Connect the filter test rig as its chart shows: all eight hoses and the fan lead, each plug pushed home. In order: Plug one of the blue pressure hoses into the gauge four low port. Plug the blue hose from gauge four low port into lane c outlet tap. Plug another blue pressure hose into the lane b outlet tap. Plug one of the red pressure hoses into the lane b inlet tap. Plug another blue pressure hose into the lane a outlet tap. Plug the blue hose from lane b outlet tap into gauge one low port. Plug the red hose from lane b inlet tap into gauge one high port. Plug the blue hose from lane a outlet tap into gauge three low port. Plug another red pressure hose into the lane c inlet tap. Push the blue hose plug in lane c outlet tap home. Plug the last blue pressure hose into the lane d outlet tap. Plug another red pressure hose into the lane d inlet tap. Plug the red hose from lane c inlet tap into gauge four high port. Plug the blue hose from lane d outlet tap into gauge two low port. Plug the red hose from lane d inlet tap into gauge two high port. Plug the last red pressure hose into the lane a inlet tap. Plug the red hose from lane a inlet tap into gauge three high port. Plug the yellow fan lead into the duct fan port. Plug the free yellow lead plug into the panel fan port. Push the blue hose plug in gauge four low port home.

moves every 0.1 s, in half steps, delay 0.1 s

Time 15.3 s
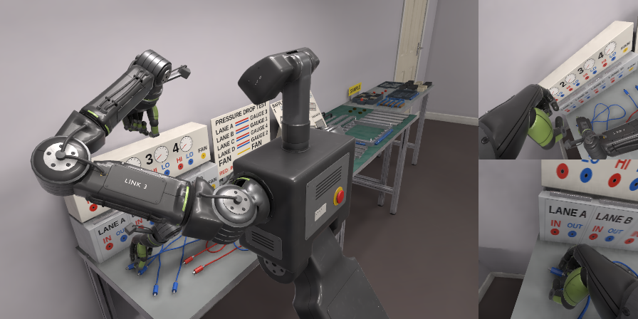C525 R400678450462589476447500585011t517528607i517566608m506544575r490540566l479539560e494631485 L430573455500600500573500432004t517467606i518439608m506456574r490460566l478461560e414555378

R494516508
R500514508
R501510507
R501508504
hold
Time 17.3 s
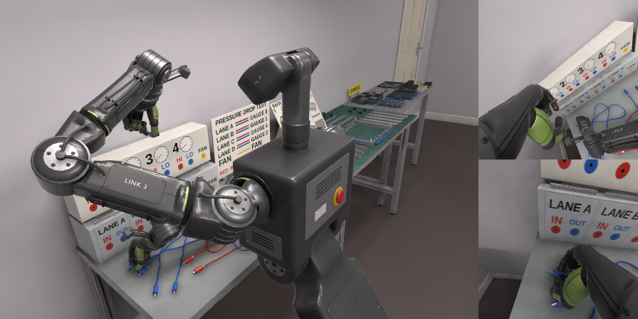C525 R399681452461589476448500585002t519533606i518558608m506544568r490540560l479540554e494631484 L430573455500600500573500432004t517467606i518439608m506456574r490460566l478461560e414555378

R497488514500512500500
R495492513500510500500t501504498m500500497r500501497l500500498
R497496508500506500500
hold
Rt500506497i501494497m500501498r500501499l500501499
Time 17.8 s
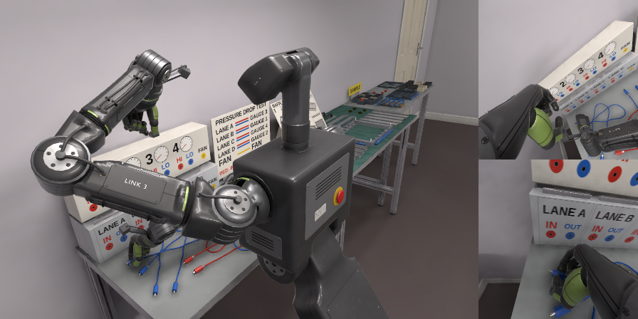C525 R397679454460589479454500589002t519533606i518558608m506544565r490541557l479540552e493630482 L430573455500600500573500432004t517467606i518439608m506456574r490460566l478461560e414555378

hold
hold
R516494502501504501500t500503499i500497499
R527492505501506501500t501500500i500499500m500499501r500499500l500499500e507502516
R531492506500506500500t500498500i500502500
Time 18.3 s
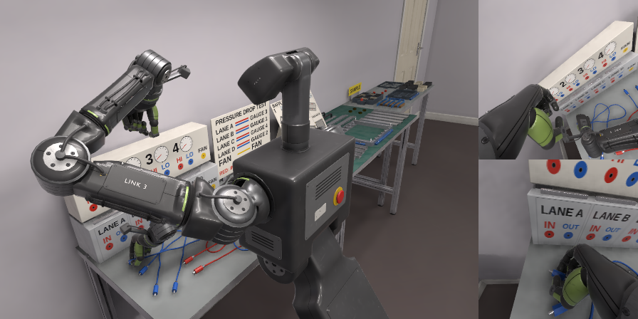C525 R400679455459589481456499590003t519533606i518558608m506544563r490542556l478541551e494631484 L430573455500600500573500432004t517467606i518439608m506456574r490460566l478461560e414555378

R528494506500506500500
R517504506
R504514507t499501500i499502500m500500504r500500503l500500503
R498516507i500501500m500500506r500499504l501499503
R498512504t499501500m500500506r500500507l501499506
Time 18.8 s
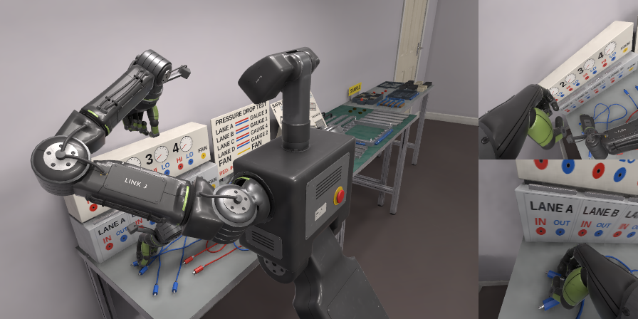C525 R403681457459589482459499591005t519532606i518561608m506543567r491540559l478540554e496633486 L430573455500600500573500432004t517467606i518439608m506456574r490460566l478461560e414555378

R494506500m500500505r500500505
R492504497m500500502
Rm500500502
R500498497
hold
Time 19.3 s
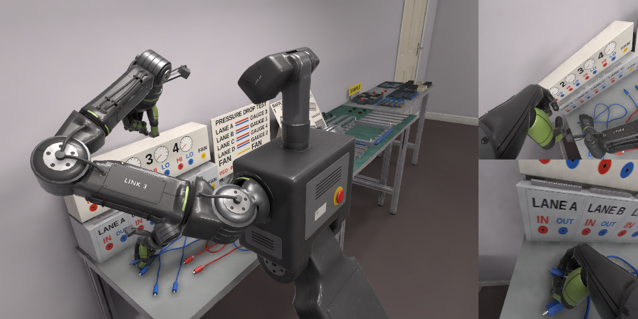C525 R401682456459589482459500591005t518533606i518561608m506543572r491540564l479539558e495632484 L430573455500600500573500432004t517467606i518439608m506456574r490460566l478461560e414555378

Rt499505500i500495500m500500502r500500502l500500502
hold
Rt500500499i500499499
Rt501505497i501494496m500500499r500500499l500500499
Rt501510495i502490494m500500497r500500497l501500497
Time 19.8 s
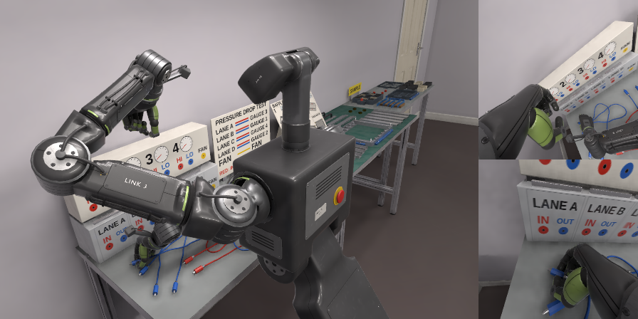C525 R401682456459589482459499591003t517534606i518560608m506543574r491540565l479539559e495632484 L430573455500600500573500432004t517467606i518439608m506456574r490460566l478461560e414555378

Rt502513494i503487493
R508492503m500500497r500500497l501501497
R518484508m500500497r499500497
R529480514m500500497l500500498
R538482519m500500497r500500497l500500498e517502539
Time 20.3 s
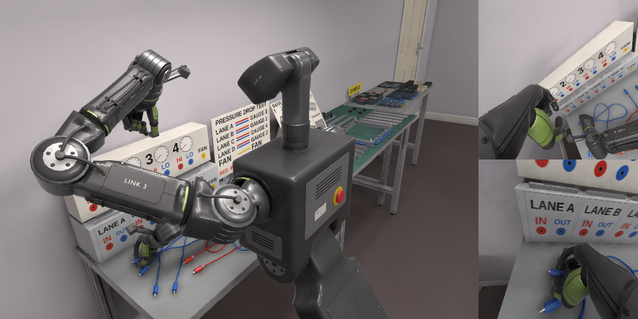C525 R404680458459589482458499591001t517535607i522559608m506543569r490540561l479540555e497633488 L430573455500600500573500432004t517467606i518439608m506456574r490460566l478461560e414555378

R538478517e516498540
R531466512m500500497r500501497l500501498
R521466508
R508480503
Rm500501498r500501498l500501498
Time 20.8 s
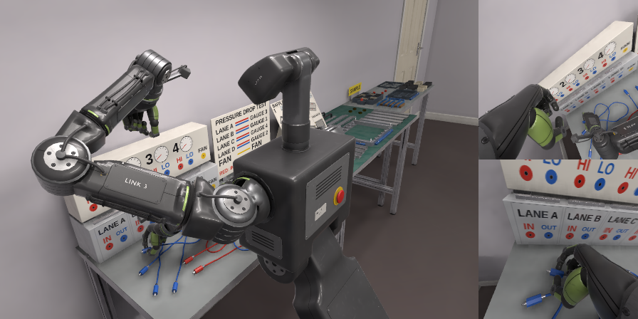C525 R410674461459589482459499591001t517535607i522558608m506543565r490541558l478541553e499632495 L430573455500600500573500432004t517467606i518439608m506456574r490460566l478461560e414555378

hold
hold
R497506508m500501499r499502499
R491516517
R490524518
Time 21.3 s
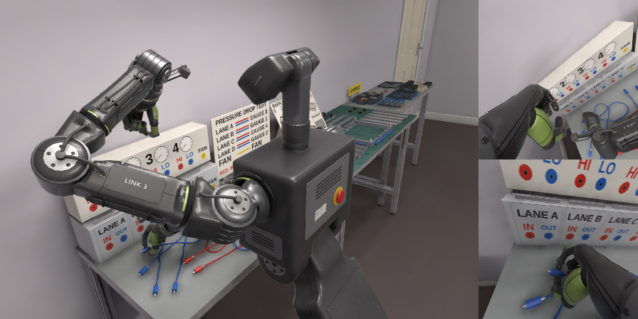C525 R409676462459589482459500591002t518535607i522558608m506545563r490543555l478542551e499633495 L430573455500600500573500432004t517467606i518439608m506456574r490460566l478461560e414555378

R491526517t501510495i498491495
R495518510t500503498i499497498r500499500
Rt500499500i501501500
Rt500496501i502503500
Rt500495501i501504500
